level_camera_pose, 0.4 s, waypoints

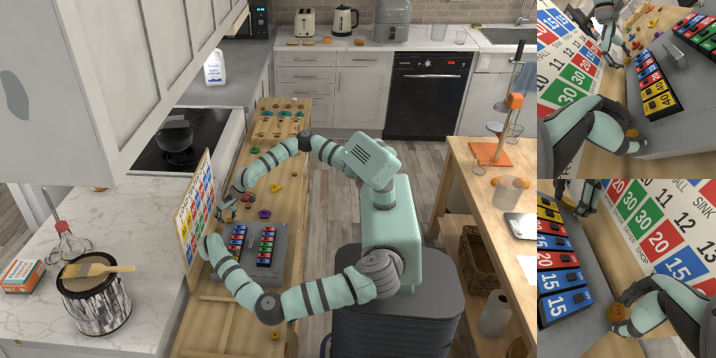R -213 1100 1255, 0 100 1, -95 0 -30, 29, tips 8 16 104, 20 56 105, 5 59 106. L -234 1099 1023, 1 100 0, 30 0 -95, 28, tips 21 -16 105, 20 -59 105, 5 -56 104. Base. Camera 2012, -2 58 81, 100 4 0
R447775564500600501405500470029t500500500i500500500m500500500 L441775506501600500530500405028t500500500i500500500m500500500 B500500500

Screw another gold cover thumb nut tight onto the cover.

R447775563500600500405500470015t507506500i500503500 L441775505500600500530500405028t487497499i500498500m500494501
